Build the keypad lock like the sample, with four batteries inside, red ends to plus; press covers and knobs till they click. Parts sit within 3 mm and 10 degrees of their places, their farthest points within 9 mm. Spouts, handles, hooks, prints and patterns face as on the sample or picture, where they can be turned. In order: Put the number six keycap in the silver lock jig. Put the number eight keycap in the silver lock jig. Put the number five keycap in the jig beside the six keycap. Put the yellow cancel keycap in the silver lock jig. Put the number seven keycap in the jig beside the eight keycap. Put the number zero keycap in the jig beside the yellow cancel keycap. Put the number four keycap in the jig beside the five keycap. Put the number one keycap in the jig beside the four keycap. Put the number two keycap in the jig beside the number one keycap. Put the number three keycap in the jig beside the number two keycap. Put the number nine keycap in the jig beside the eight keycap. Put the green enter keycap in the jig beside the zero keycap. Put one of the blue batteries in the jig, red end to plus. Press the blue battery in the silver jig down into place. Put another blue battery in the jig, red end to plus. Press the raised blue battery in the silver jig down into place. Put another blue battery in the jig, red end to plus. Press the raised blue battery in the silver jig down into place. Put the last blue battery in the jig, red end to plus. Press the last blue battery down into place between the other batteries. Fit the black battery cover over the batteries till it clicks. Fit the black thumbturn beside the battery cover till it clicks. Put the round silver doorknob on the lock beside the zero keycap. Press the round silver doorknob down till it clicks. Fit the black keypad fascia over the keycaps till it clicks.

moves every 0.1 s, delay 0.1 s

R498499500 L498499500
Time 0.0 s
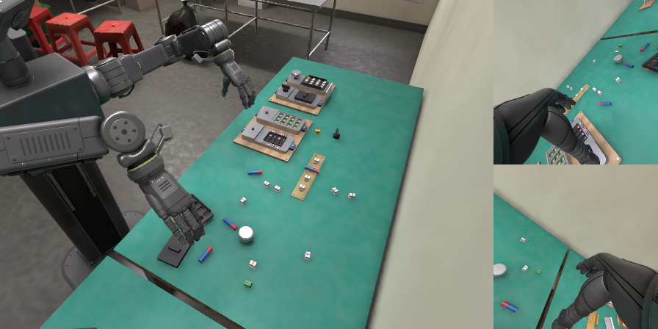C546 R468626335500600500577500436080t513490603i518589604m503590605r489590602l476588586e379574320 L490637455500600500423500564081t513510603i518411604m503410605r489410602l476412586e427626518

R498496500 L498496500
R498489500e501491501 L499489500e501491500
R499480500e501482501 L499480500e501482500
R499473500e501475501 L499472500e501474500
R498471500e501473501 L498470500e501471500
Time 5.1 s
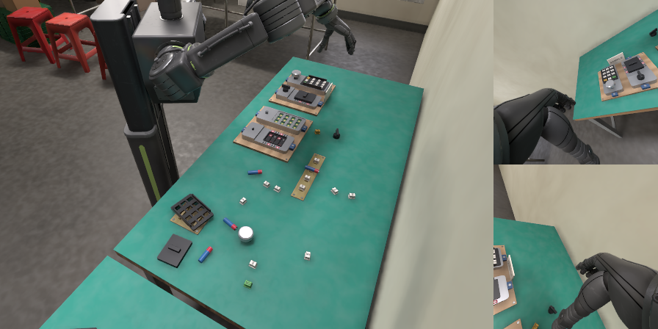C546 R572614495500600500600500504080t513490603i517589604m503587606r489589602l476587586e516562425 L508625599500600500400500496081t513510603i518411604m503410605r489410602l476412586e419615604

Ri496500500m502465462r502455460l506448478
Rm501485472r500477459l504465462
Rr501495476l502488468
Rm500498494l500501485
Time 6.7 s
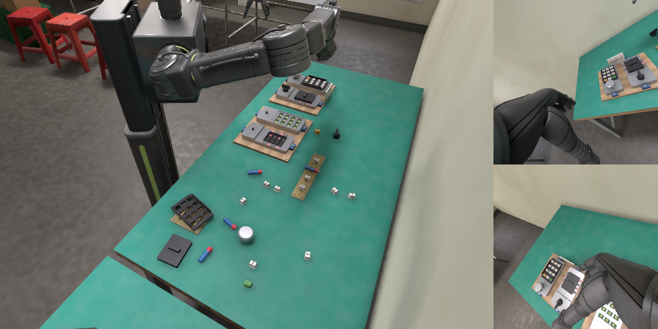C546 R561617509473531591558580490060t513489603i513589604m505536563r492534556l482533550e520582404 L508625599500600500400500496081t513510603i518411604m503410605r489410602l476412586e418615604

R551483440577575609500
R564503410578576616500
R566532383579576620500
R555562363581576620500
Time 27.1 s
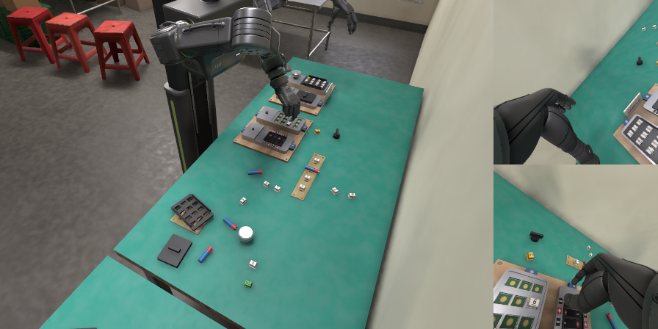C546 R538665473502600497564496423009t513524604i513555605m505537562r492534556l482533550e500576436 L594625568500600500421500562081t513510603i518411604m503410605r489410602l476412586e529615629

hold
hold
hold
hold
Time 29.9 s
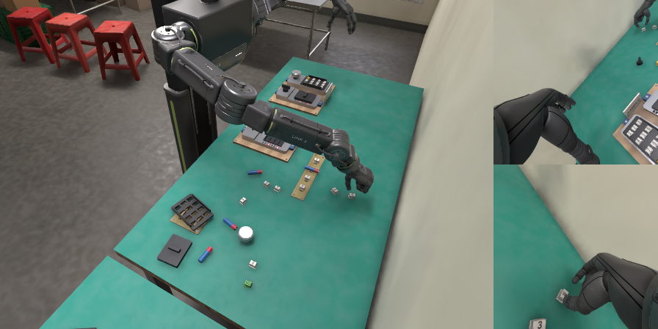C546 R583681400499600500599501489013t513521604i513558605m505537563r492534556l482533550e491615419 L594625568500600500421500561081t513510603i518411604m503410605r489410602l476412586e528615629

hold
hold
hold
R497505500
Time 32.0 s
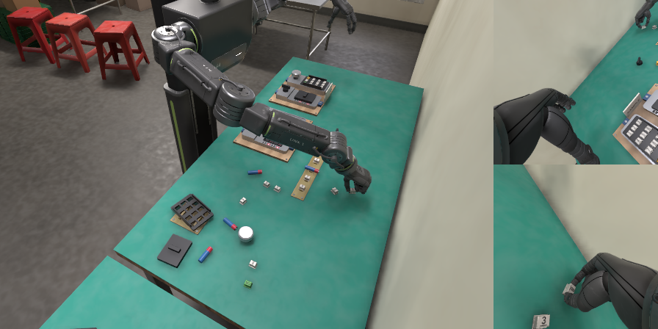C546 R581680404501600499600499496005t513525604i513550605m505537561r492534554l482533549e488612415 L594625568500600500421500561081t513510603i518411604m503410605r489410602l476412586e528615629

R466487561501478500500t501511497m500500497l501500498
R464490565501476500500t501511497r500500498l500500498e476481482
R464492566501475500500m500500497r500500498l500500498e479485486
R464493567501474500500r500500498l500500498e484488490
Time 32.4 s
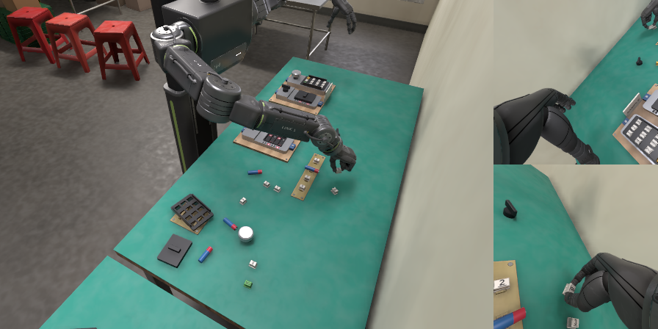C546 R571676423501600499598499520005t513526604i513550605m505537558r492534552l482533547e479605409 L593625568500600500421500561081t513510603i518411604m503410605r489410602l476412586e528615629

R464494567501474500500e489491492
R464493567501474500500m500500498r500500498l500501498e491494495
R464493567501474500500e496494498
R464493567501475500500
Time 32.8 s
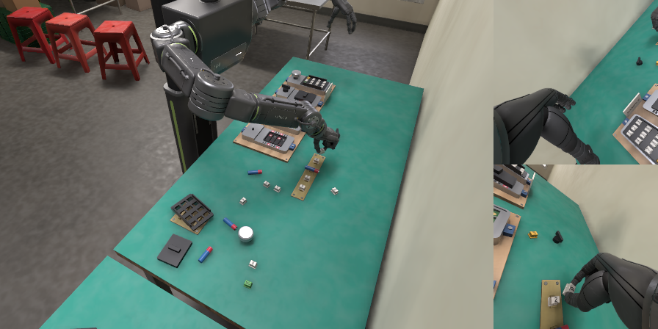C546 R560674444502600500589499546005t513526604i513550605m506537555r492534549l482534544e476602407 L593625568500600500421500561081t513510603i518411604m503410605r489410602l476412586e528615629

R464493567501475500500m500500498r500501498l500501499
R464494567501474500500
R464493567501474500500e510498506
R465494567501474500500e515499509
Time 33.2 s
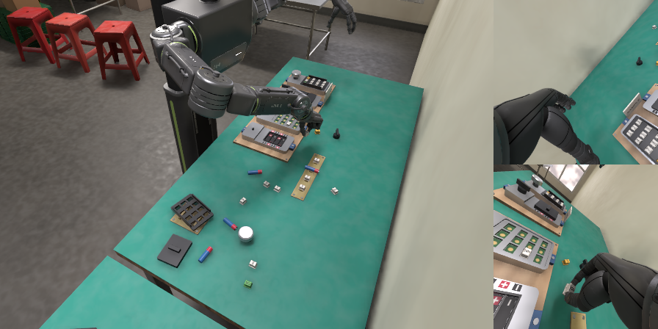C546 R551673462502600500575498566005t513526604i513550605m506537554r492534548l482535543e477600407 L593625568500600500421500561081t513510603i518411604m503410605r489410602l476412586e528615629

R465495567501475500500e519499512
R467499564501477500500t502511497m500501499r500501499l500500499e522499514
R469505557501481500500
R478514540501487500500
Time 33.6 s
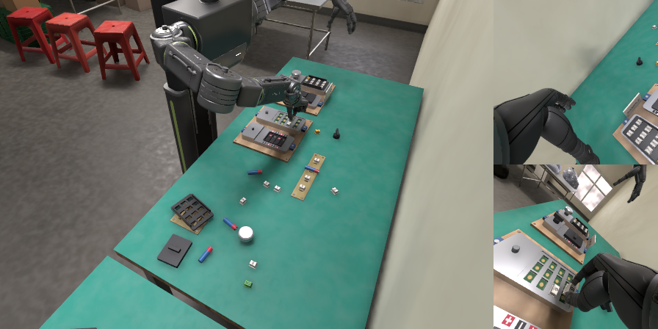C546 R540672485502600501554498584005t513526604i513550605m506538553r492535547l481535543e484600411 L594625568500600500421500561081t513510603i518411604m503410605r489410602l476412586e528614629

R486520523
R494517509
R497510503
hold
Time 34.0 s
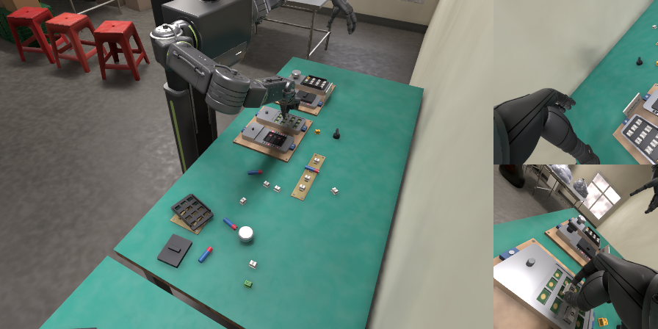C546 R537677491502600502548497588005t513526604i513550605m506538553r492535547l481535542e486603413 L594625568500600500421500561081t513510603i518411604m503410605r489410602l476412586e528614629

hold
hold
R499501500498499501500
R499502501495499502500
R499504501
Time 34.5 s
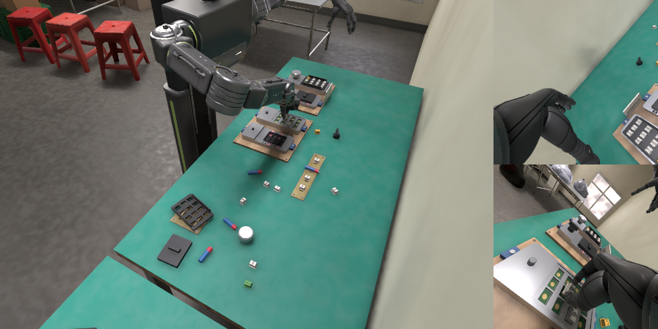C546 R537677491501600502548498588005t513526604i513550605m506538552r492535547l481535542e487604414 L593625568500600500421500561081t513510603i518411604m503410605r489410602l476412586e528614629

R499505501
R499506501
R498506500
hold
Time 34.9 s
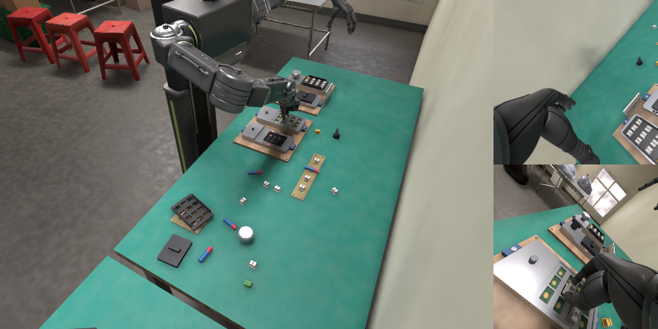C546 R537679491500600498547502588005t513526604i513550605m506538552r492535547l481535542e489603415 L594625568500600500421500561081t513510603i518411604m503410605r489410602l476412586e528614629

hold
hold
R499500500
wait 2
R499500500t501506499i501495499
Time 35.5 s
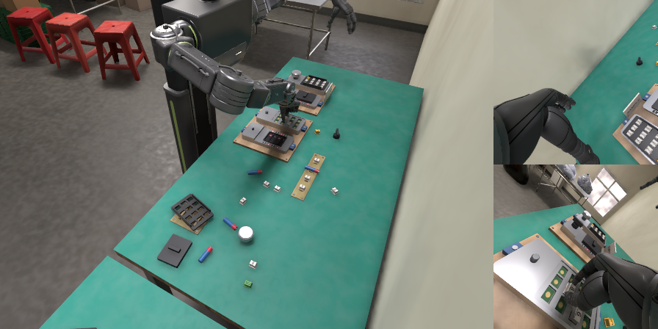C546 R537680491500600498547502588005t513526604i513550605m506538552r492535547l481535542e489604415 L593625568500600500421500561081t513510603i518411604m503410605r489410602l476412586e528614629

Rt501500500i500499500
Rt500499500i500501500
Rt500498500i500501500
Rt500498500i500502500
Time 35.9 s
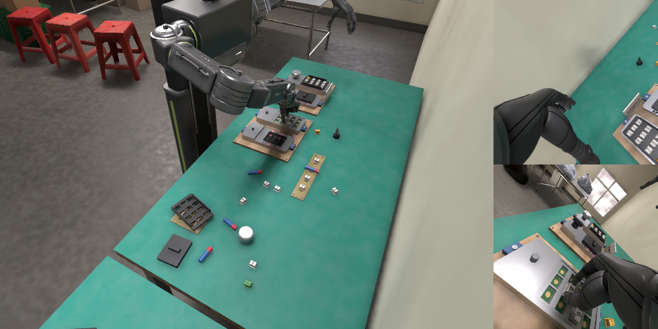C546 R537680491500600498547502588008t514525605i513552605m506538552r492535547l481535542e489604415 L593625568500600500421500561081t513510603i518411604m503410605r489410602l476412586e528614629

Rt500498500i500502500
R499497500i500503500m500500501r500500501l500500501
R499495500t499499500m500499505r500498503l501498502
R498486500t499499500i499502500r500499505l500499503
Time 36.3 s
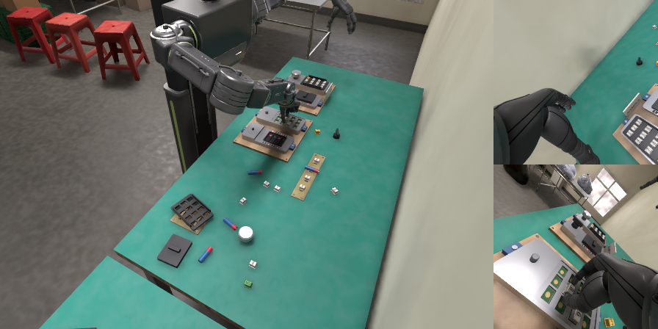C546 R537680491500600498547502588011t513523604i513555605m506538554r492535548l482534543e489604415 L593625568500600500421500561081t513510603i518411604m503410605r489410602l476412586e528614629

R497479497i499502500m500500505r500499503l501498503
R494476482500501500500r500500502l500499504
R490480465500502500500r500501503e472485480
R486487449500503500500m500500502r500500503l500500502e459489473
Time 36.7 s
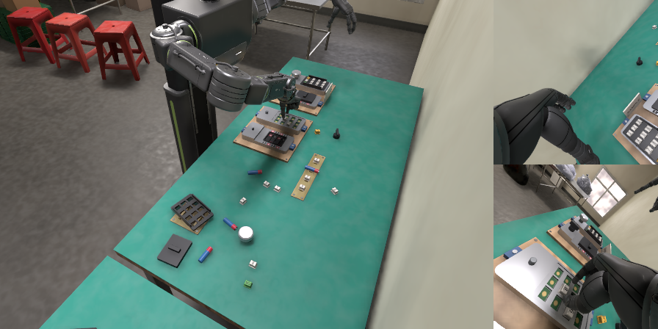C546 R536674487500600498548502588013t513522604i512557605m506538559r492534552l482533548e485600412 L594625568500600500421500561081t513510603i518411604m503410605r489410602l476412586e528614629

R482494440501504500500l501500501e451495471
R481498436501505500500r500500502l501500501
R481501434501505500500m499500501l500500501
R481502434500505500500l500500501
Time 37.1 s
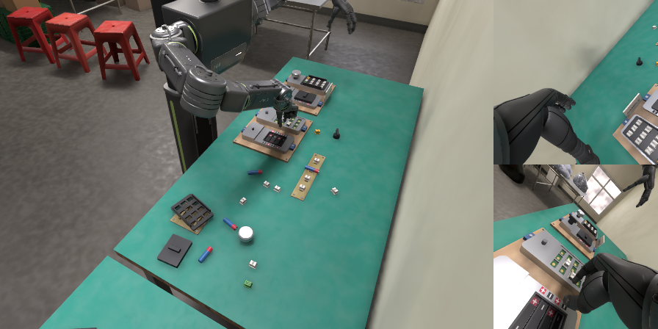C546 R531672470500600499552501586013t513522604i512557605m506537560r492534555l482533549e472599405 L593625568500600500421500561081t513510603i518411604m503410605r489410602l476412586e528615629

R481503433500504500500m500500501
R481503433500504501500
R481503433500504501500m500500501e453508491
R481502433500505500500e456505494
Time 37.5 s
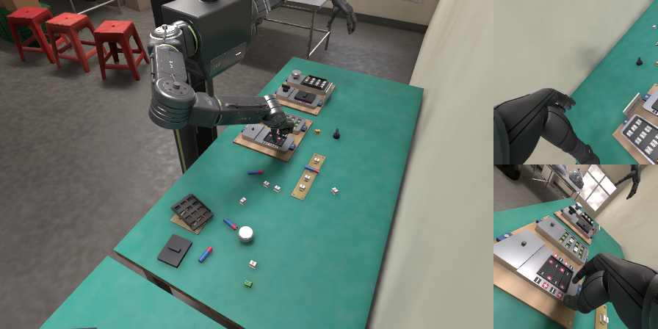C546 R526673449500600499556501583013t513522604i512558605m505537561r492534555l482532550e455602399 L593625568500600500421500561081t513510603i518411604m503410605r489410602l476412586e528615629

R481502433500505500500m500499501e459504496
R481503433500505500500e463505498
R481504434500505500500e470507500 Le499499501
R483509439500504500500e479507500
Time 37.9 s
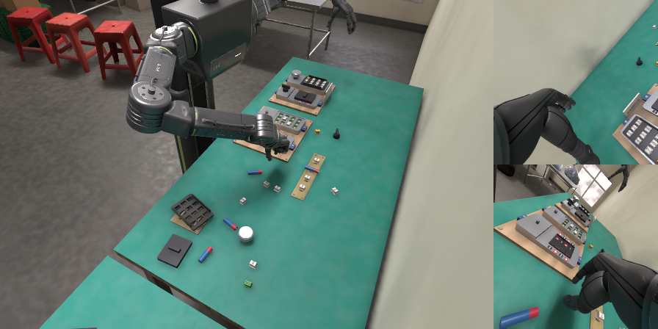C546 R519674425500600500561500579012t513522604i512558605m505536562r492534555l482532550e438605397 L593625568500600500421500561081t513510603i518411604m503410605r489410602l476412586e529615629

R485514447500503500500 Le498497501
R489520464500502500500e493510501
R494522480
R497518492
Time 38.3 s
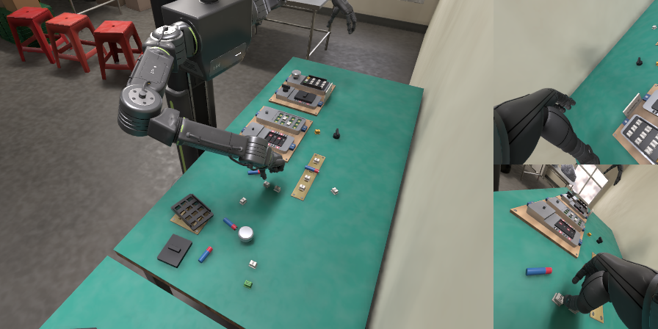C546 R516680412500600501563500578012t513522604i512558605m505536562r492534555l482532550e435607397 L593625568500600500421500561081t513510603i518411604m503410605r489410602l476412586e528615629

hold
hold
hold
hold
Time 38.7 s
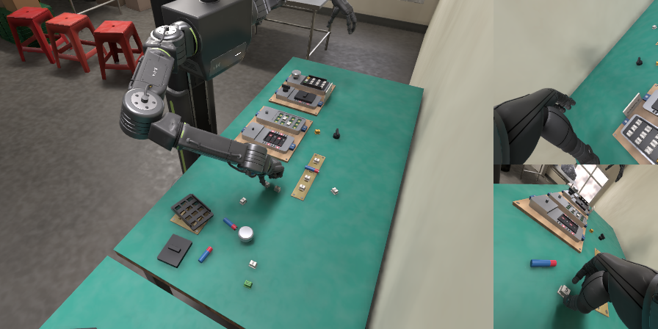C546 R516682411500600500563500578012t513522604i512558605m505536562r492534555l482532550e436609397 L593625568500600500421500561081t513510603i518411604m503410605r489410602l476412586e528615629

hold
hold
hold
R500499501
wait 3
R499505501i500499500
R499510501t501505499i501495499m500500499
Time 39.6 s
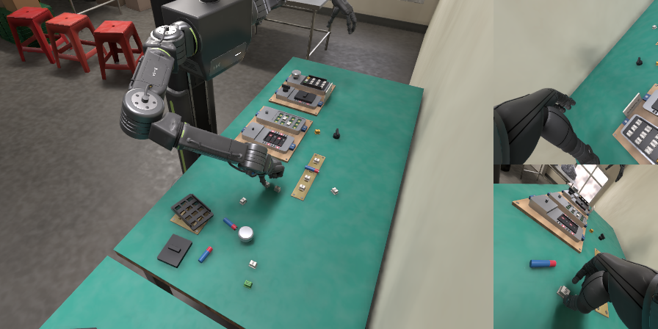C546 R516682411500600500563500578012t513522604i512557605m505536562r492534555l482532550e436609397 L593625568500600500421500561081t513510603i518411604m503410605r489410602l476412586e528615629

R498513501t500501500i500498500m500501500
R499511500t500504499i500496499
R499507500t500499500i500501500m500500501
R499504500
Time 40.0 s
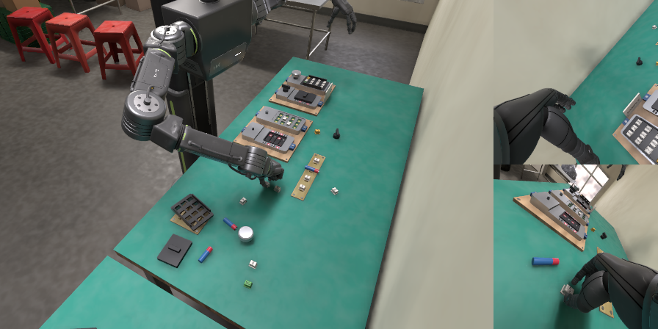C546 R516686411500600500563500578008t513525604i513554605m505537562r492534555l482532550e437611398 L593625568500600500421500561081t513510603i518411604m503410605r489410602l476412586e528615629

hold
hold
hold
R499499500500501500500t500502500i500499500
R499499500500502500500t500504500i500497500
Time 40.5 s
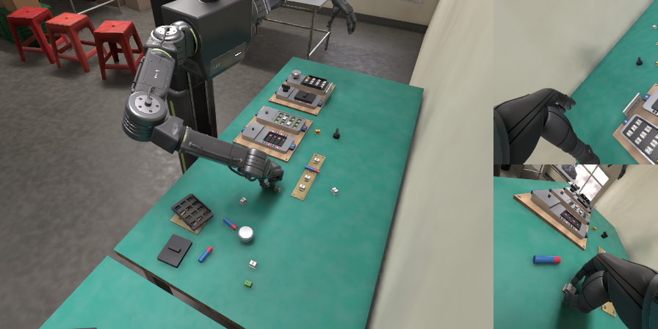C546 R516687411500600500563500578009t513524604i513555605m505536563r492534555l482532550e437611398 L593625568500600500421500561081t513510603i518411604m503410605r489410602l476412586e528615629

hold
R499498500t500503500i500497500
R499489500500502500500t500503500i500497500
R500479503500503500500i500497500
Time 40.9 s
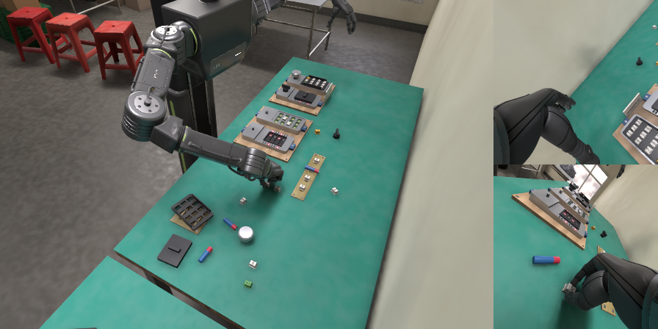C546 R516686411500600500565500576003t513528604i513552605m505536563r492534555l482532550e436610398 L593625568500600500421500561081t513510603i518411604m503410605r489410602l476412586e528615629

R504474515500509500500t500499500i499500500
R509476529500515500500t500504499i500496499m500500499r500500499e497483499
R513482540500520499500t500509497i501491497m500500497r500500497l500500498e503481499
R515487546500523499500t501511496i502489496l501500498e509479498
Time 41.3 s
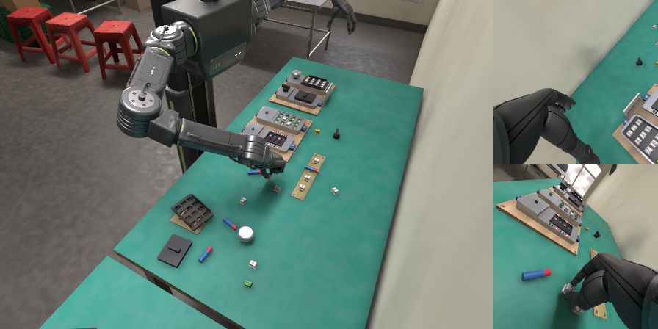C546 R518679418499600499574501567001t513529604i513550605m506536561r492534554l482532549e435606397 L593625568500600500421500561081t513510603i518411604m503410605r489410602l476412586e528614629

R515490548501525499500t501510497m500500497l501500498e518479500
R515492550501525499500m500500497r500500498l501501498e523483500
R515492550502525499500r500500498
R515493551502525499500m500500497r500500498l500500498
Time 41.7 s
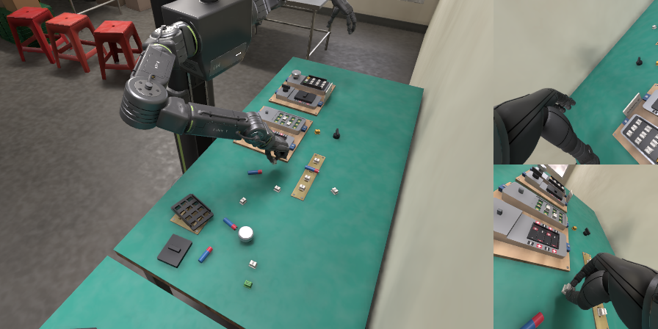C546 R522677431499600499588501548000t513530604i514549605m506537558r492534552l483533547e439601397 L593625568500600500421500561081t513510603i518411604m503410605r489410602l476412586e528615629

R516493550501526498500
R517493549501526498500m500500497r499500498l500500498
R517493548500527497500
R517493548501527497500m500500498r500500498
